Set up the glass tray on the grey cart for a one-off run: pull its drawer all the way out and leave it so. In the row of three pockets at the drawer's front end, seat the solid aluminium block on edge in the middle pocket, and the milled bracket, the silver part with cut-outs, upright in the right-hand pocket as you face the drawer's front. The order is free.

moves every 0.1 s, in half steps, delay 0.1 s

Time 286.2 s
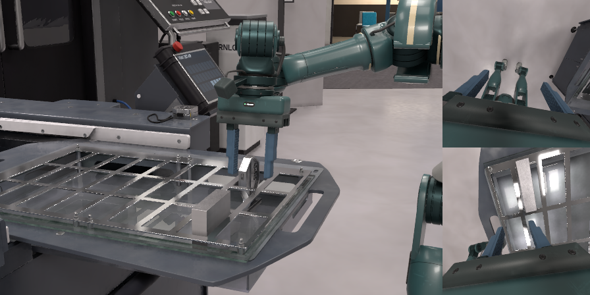C515 R509572472495599485407501537051e523542550 L622540464500600500407500538110e691500439

R422504451489500507500
R439504461492500507500
R460504473
R480502487498500503500
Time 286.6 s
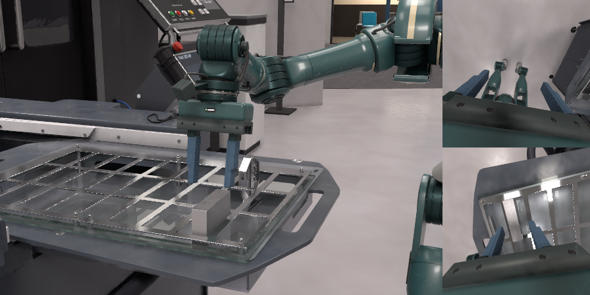C515 R495573463492598480407500537051e524541542 L622540464500600500407500538110e691500439

hold
hold
hold
hold
R505514497
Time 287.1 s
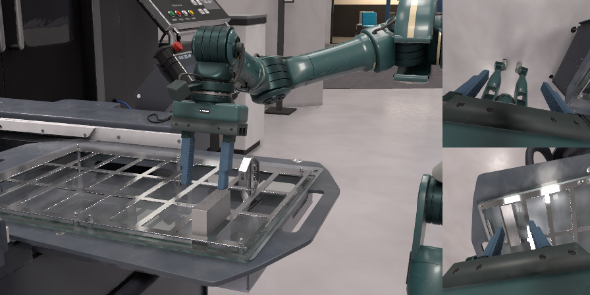C515 R495573463492598479407500537051e524541542 L622540464500600500407500538110e691500439

R511528493
R512542492500498500500
R511550493
R505546497
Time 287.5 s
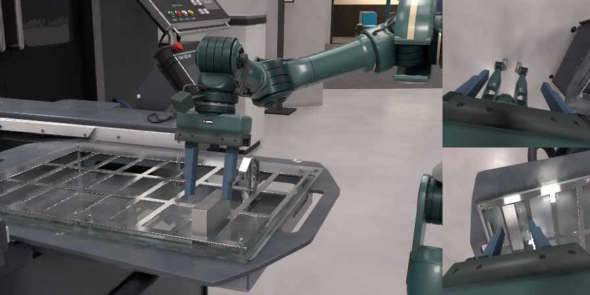C515 R497580461492598479407500536051e525544542 L622540464500600500407500538110e691500439

R501534498
R500518500
hold
hold
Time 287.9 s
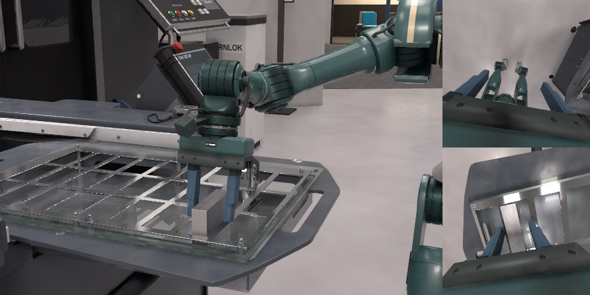C515 R497586461492598479407500536051e526546543 L622540464500600500407500538110e691500439

hold
R500500500500500500460
R500500500500500500460
R500500500500500500460
R500500500500500500462
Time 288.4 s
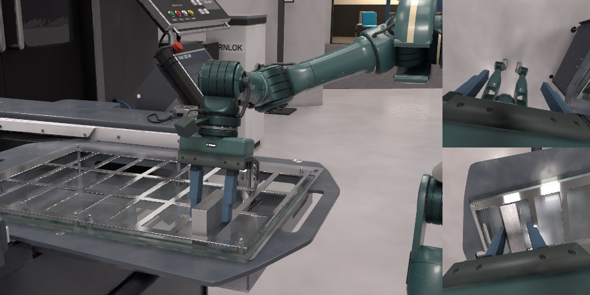C515 R497586461492597479407500536034e526546543 L622540464500600500407500538110e691500439

hold
hold
R500490500
R500476500
